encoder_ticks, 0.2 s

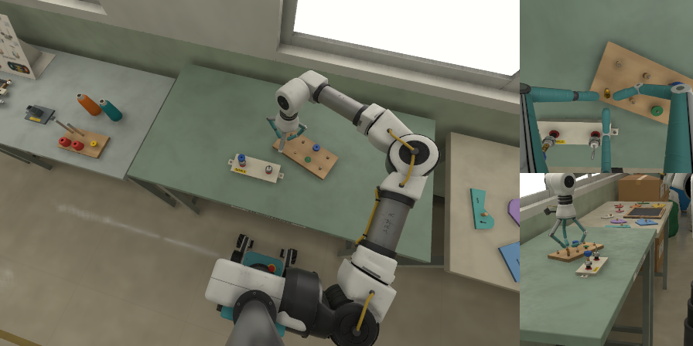R joints 111 13 -112 77 -69 78 -3, 567 50 935, -1 0 -100, -48 -88 0, 27, tips 0 -20 167, 17 9 167, -17 9 167. Torso joints 305. Camera 95 11 1804, 34 10 -93, 28 -96 0
3312,2201,779,2921,1258,2934,2009,27,0,-20,167,17,9,167,-17,9,167,305

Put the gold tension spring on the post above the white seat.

3308,2199,775,2916,1253,2927,2005,27,0,-20,167,17,10,168,-18,10,167,305
